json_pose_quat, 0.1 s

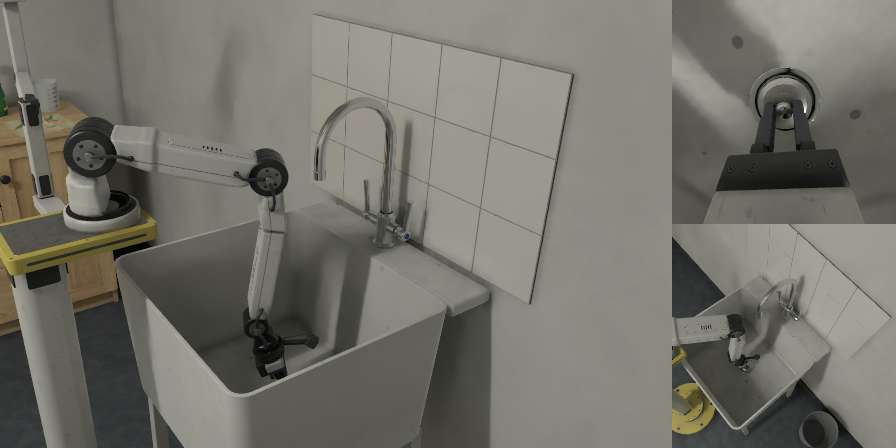R 422 -150 26, 31 -15 -94, -43 -90 0, 19. Camera -212 -1143 1004, 55 71 -43, 80 -60 3
{"arm": {"position": [0.422, -0.150, 0.026], "rotation": [0.040, 0.960, -0.220, 0.169], "gripper": 0.019}}

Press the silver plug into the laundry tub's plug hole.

{"arm": {"position": [0.422, -0.150, 0.019], "gripper": 0.000}}
